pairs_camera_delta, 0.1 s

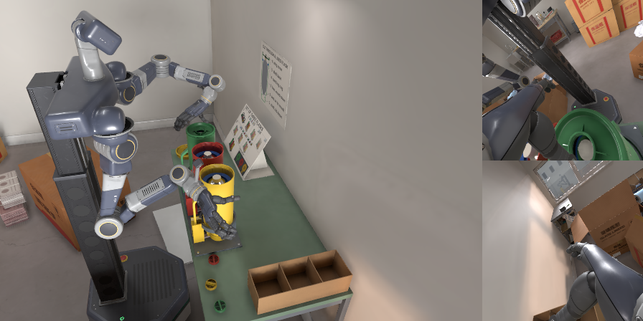R -12 174 1063, 94 30 14, -8 61 -79, 96, tips 16 -26 115, 21 120 115, 4 120 116, -12 120 113, -28 116 94. L -232 -158 1565, -11 86 51, 80 -22 56, 96, tips 15 36 106, 21 -129 107, 4 -131 108, -13 -130 105, -31 -124 84. Base. Camera 1779, 2 -82 -57

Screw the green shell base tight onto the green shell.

R: position x=+0 y=-1 z=+0 rotation rx=-0.1 ry=+0.0 rz=-0.1 thumb thumb_x=+0 thumb_y=+0 thumb_z=+0 index index_x=+0 index_y=+0 index_z=+0 middle middle_x=+0 middle_y=+0 middle_z=+0 little little_x=+0 little_y=+1 little_z=-1 | L: position x=+0 y=+0 z=+0 rotation rx=+0.0 ry=-0.1 rz=+0.0 thumb thumb_x=+0 thumb_y=+0 thumb_z=+0 index index_x=+0 index_y=+0 index_z=+0 middle middle_x=+0 middle_y=+0 middle_z=+0 ring ring_x=+0 ring_y=-1 ring_z=-1 little little_x=+0 little_y=-1 little_z=-2 | base forward=+0 left=+0 turn_left=+0.0
